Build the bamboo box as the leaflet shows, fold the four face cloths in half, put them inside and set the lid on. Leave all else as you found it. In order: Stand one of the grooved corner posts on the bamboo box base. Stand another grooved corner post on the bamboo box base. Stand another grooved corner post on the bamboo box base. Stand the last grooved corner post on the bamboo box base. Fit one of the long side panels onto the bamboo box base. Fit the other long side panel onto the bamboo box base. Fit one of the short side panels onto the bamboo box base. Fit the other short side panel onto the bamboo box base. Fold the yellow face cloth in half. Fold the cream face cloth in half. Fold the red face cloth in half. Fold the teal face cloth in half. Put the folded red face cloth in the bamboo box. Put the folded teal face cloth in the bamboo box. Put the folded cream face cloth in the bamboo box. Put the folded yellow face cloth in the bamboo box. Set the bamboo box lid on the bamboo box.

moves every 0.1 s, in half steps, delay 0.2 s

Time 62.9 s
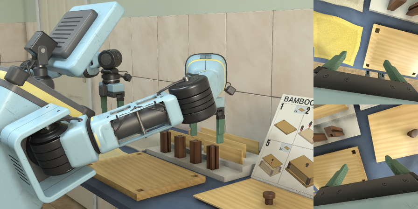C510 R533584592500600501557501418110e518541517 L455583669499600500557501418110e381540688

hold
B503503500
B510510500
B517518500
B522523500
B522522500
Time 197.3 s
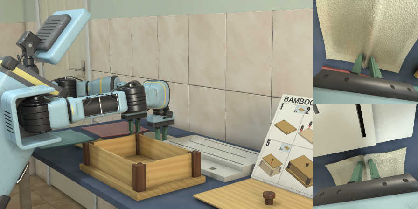C510 R500622723500600501420501440020e475562650 L469624763499600499420499439021e392568769

R502502501500500500493 L500504500500500500492
hold
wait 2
R500502500500500500493 L500502500500500500493
R500502500500500500493 L500502500500500500493
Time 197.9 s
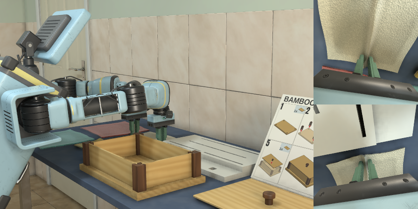C510 R500622723500600501420500440014e475562650 L469624763500600500420499439014e392568770

hold
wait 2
L502504501500500500490
hold
R500504500500500500490
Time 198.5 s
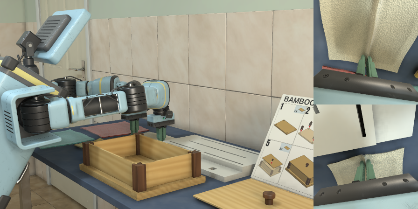C510 R500622723500600501420500440006e475562650 L469624763500600500420500439006e392568770

hold
hold
R502502501
hold
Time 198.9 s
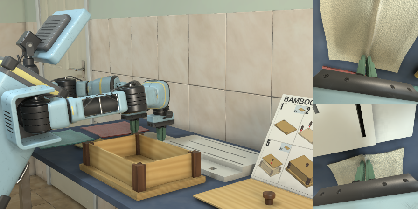C510 R500622723500600501420501440004e475562650 L469624763500600500420500439005e392568769

hold
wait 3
R502498501 L500498500
R502490501 L502490501
R502478501 L501478503e503480499
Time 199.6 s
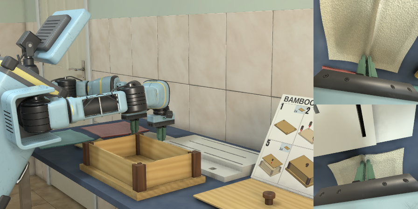C510 R500622723500600501420500440004e475562650 L469624763500600500420500439005e392568769

R502464501 L503464502
R503450502 L503450502
R505442503 L505442503
R507438504 L506438506
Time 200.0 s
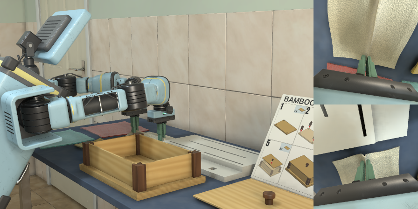C510 R500616724500600501420500440004e474560650 L470618763500600500420500439005e393564769

R508438505 L507438507
R510438506 L508438505
R508442505498502499500 L508442505
R507450504 L507450507
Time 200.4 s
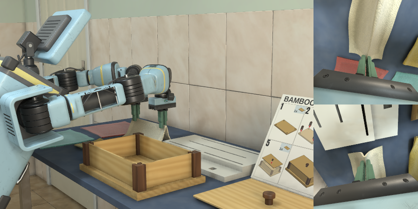C510 R502602725500600501420500440004e472554653 L471604764500600499420499439005e394558767

R507462504 L507462504
R505474503 L505474503
R503484502 L502484501502500501500
hold
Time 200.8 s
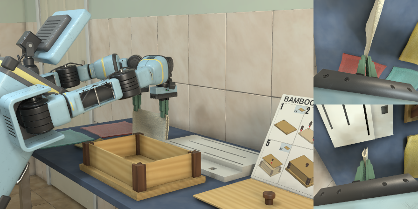C510 R503592726500600500420500440004e468549658 L473594765500600499420499439005e397553762

hold
hold
hold
hold
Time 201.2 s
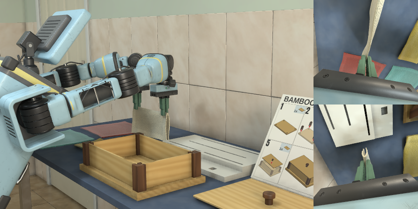C510 R503591726500600500420500440004e467549659 L473593765499600500420499439005e397552761

hold
hold
hold
hold
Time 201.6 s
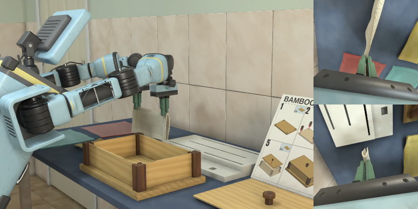C510 R504591726500600500420500440004e467549659 L473593765499600500420499439005e397552761

hold
hold
hold
hold
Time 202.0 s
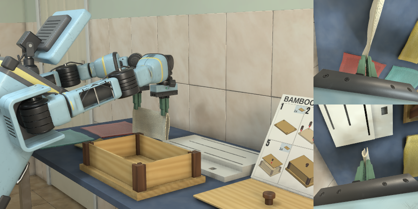C510 R504591726500600500420500440004e467549659 L473593765499600500420499439005e397552761

hold
hold
hold
hold
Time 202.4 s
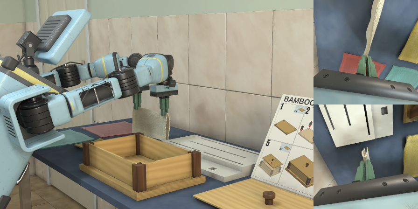C510 R504591726500600500420500440004e467549659 L473593765499600500420499439005e397552761

hold
R497502498 L497502498
R492506495 L492506495
R484512488 L483512489e482500524
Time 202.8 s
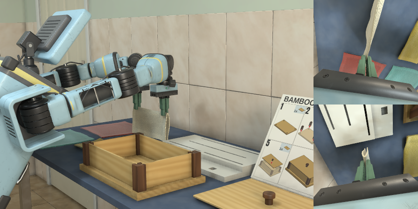C510 R503591726500600500420500440004e467549659 L473593765499600500420499439005e397552761

R476518482 L477520484
R466528474 L467528477499502502500
R460534470502502501500 L462534474
R458538469e528504447 L461538471
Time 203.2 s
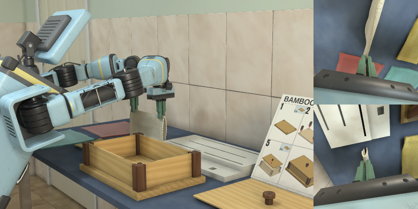C510 R499594723501600500420501440004e471549652 L469596763499600500420500440005e394552766

R460540470499502502500 L461540471500502500500
R460542473 L462542474
R460544473 L462542474
R461542471500502500500 L463542472e475516522
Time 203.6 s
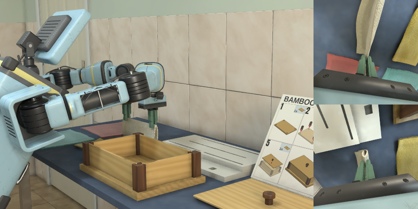C510 R490603716500600500419501441004e477550641 L460605756500600500419500441005e387557774

R461542471 L463542472497502501500e476516520
R461542471 L462542474e479518518
R460542473 L464542475499502502500
R469534478500502500500 L470534479
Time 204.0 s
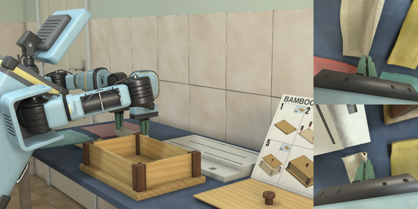C510 R481612710500600501418501442004e481553634 L452614750500600500419499441005e381561779

R476526482 L476526482
R484518488 L482518487
R491510492 L490512494
R494506494499500502500
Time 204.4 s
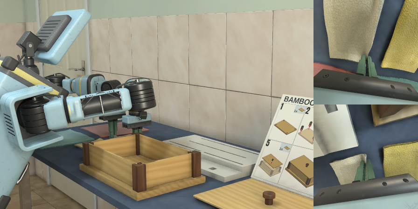C510 R475619706501600501418501443004e482556630 L446621746499600500419499442005e378565782

hold
hold
R500502500
R500502500500500500523 L498502499500502500523
hold
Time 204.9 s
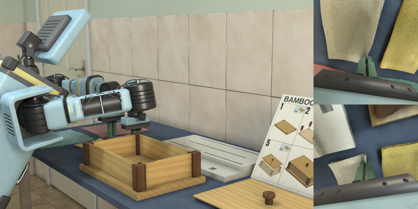C510 R474620705500600501418501443005e483556629 L445622746499600500419499442005e377566783

hold
hold
hold
hold
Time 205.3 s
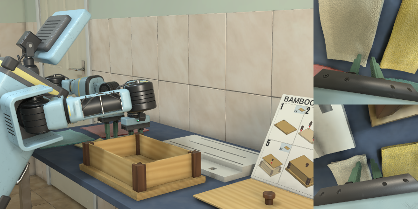C510 R474620705500600501418501443028e483557629 L445622745499600500418499443028e377566783

R500492500 L500492500
R500484500500500500503 L500484500500500500503
R500470500 L500468500
R503456502500502500505 L503456502500500500506
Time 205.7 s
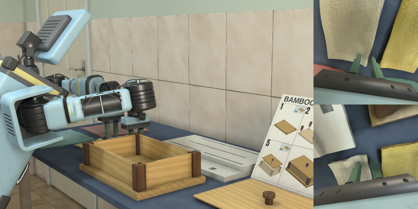C510 R474619705500600501418501443028e483556629 L445621746499600500418499443028e377566783

R514442511 L514444511
R525440520500502500505 L528438522500502500505e516464486
R540452534 L543452536e521472482
R554468545500500500505 L555468548500500500505e529480476
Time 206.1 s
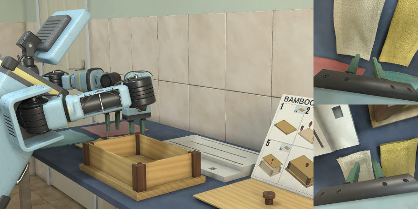C510 R476609706500600501417501444041e482552629 L447610747499600500418499443041e378562782

R561478550 L559478553500500500500
R559480549500502500503 L560478551501502498503
R548486539 L552484542
R538486533 L541486533
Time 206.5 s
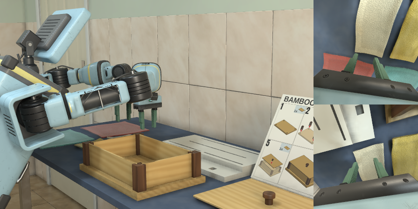C510 R488602716500600501417500444049e479549638 L459603757499600499417499444049e384556777

R526490523 L526492523
R516494512 L515494514
R508498505
L503500502
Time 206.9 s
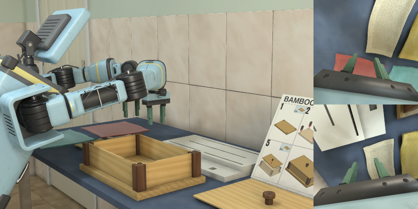C510 R495599722500600501417500445049e474550648 L467601764499600499417499444049e390556771

hold
hold
hold
B500503500
B500509500
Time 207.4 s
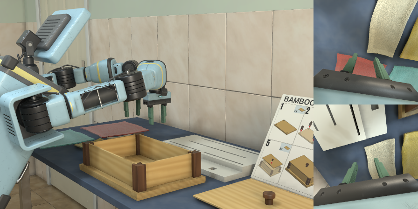C510 R496599723500600501417500445049e474550649 L467601764499600500417499444049e391555770

B500517500
B499523500
B499527500
B499531500
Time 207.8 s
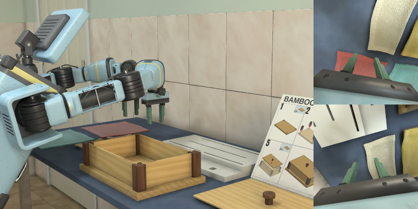C510 R493599726500600501417501445049e472550652 L465601768499600500417499444049e389555773

B500533501
R499500502 B500534501
L500500500 B499533500
B499531500
